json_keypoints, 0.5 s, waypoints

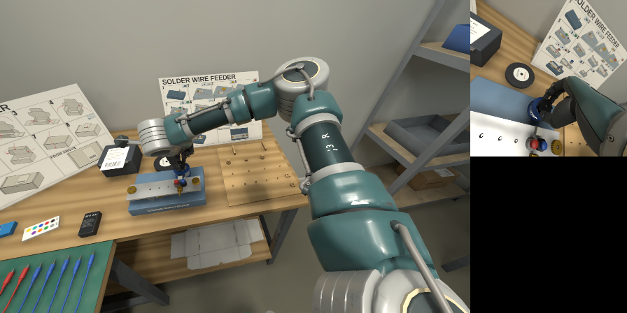R 591 -105 102, 1 -1 -100, 85 -53 1, 23, tips 15 28 124, 24 66 125, 5 67 125, -10 40 63, -21 39 56. Base. Head -31 44. Camera 124 -45 554, 61 -37 -70, -52 -86 0
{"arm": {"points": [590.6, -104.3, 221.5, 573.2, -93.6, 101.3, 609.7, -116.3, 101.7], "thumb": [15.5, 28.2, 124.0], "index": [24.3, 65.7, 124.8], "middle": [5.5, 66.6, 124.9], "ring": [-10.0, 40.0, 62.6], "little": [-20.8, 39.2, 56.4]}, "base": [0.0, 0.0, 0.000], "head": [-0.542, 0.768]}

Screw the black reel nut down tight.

{"arm": {"points": [591.4, -105.1, 220.9, 583.9, -94.3, 100.9, 599.9, -116.6, 101.0], "thumb": [19.8, 63.5, 107.9], "index": [21.0, 48.1, 118.7], "middle": [5.2, 48.2, 116.3], "ring": [-9.9, 40.4, 58.6], "little": [-20.7, 39.2, 52.8]}, "head": [-0.541, 0.769]}
